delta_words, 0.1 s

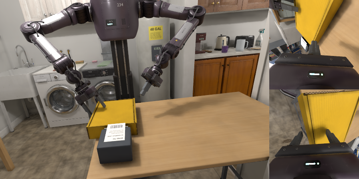R -239 372 731, 44 90 -7, 90 -44 0, 83. L 18 297 731, -58 68 -45, 67 71 21, 0. Base. Camera 436, -3 35 94, 100 8 0

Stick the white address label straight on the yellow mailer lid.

R right 6 up 1 near 29 tipaway 2 ccw 2 L right 17 up 3 near 38 tipaway 3 ccw 4 open 1 B500500500
